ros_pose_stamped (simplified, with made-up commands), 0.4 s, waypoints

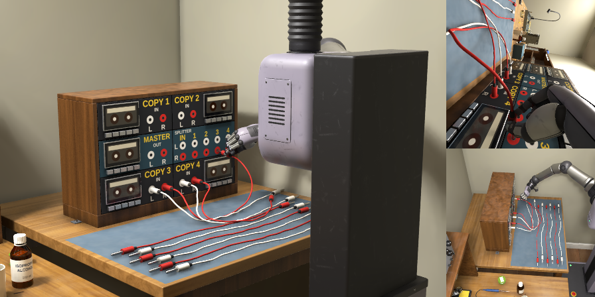R 589 -323 945, 75 19 -63, -8 98 20, 3, tips 13 29 105, 13 53 105, 6 37 62, -8 34 55. Base. Camera -802 1023 1334, 71 -68 -19, -69 -72 0
pose: {position: {x: 0.5889, y: -0.3226, z: 0.9445}, orientation: {x: 0.008, y: 0.903, z: 0.108, w: 0.415}}
gripper: {position: 0.0034}
thumb: {thumb_x: 0.0128, thumb_y: 0.0287, thumb_z: 0.1048}
index: {index_x: 0.0128, index_y: 0.0527, index_z: 0.1052}
middle: {middle_x: 0.0056, middle_y: 0.0367, middle_z: 0.0620}
ring: {ring_x: -0.0084, ring_y: 0.0340, ring_z: 0.0552}
base: {forward: 0.0000, left: 0.0000, turn_left: 0.000}

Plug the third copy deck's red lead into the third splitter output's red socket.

pose: {position: {x: 0.5889, y: -0.3225, z: 0.9445}, orientation: {x: 0.008, y: 0.903, z: 0.109, w: 0.415}}
gripper: {position: 0.0000}
thumb: {thumb_x: 0.0151, thumb_y: 0.0505, thumb_z: 0.0959}
index: {index_x: 0.0163, index_y: 0.0332, index_z: 0.0973}
middle: {middle_x: 0.0056, middle_y: 0.0367, middle_z: 0.0589}
ring: {ring_x: -0.0084, ring_y: 0.0340, ring_z: 0.0522}
base: {forward: 0.0002, left: 0.0000, turn_left: 0.001}
